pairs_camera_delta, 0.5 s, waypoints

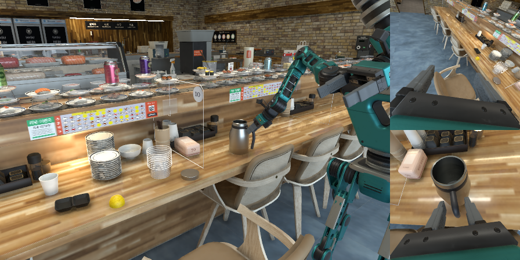R 303 -2 1435, -47 56 68, 70 -23 68, 45. L 342 -85 656, -87 49 4, -14 -31 94, 94. Camera 1325, -1 -95 -32

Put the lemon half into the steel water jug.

R: position x=-37 y=-53 z=-38 rotation rx=+0.5 ry=-0.2 rz=+1.9 grip=+39 | L: position x=+0 y=+0 z=+0
